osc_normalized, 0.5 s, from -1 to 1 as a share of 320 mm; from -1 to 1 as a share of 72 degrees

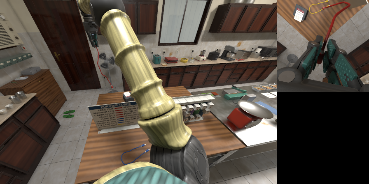R 877 -530 711, 0 0 -100, 24 97 0, 13. Base. Head -54 36. Camera 102 -71 845, 48 -65 -59, -81 -59 0

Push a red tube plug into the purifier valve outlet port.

[0.000, 0.000, 0.000, 0.000, 0.000, 0.000, 1.00, 0.000, 0.000, 0.000, 0.000, 0.000]
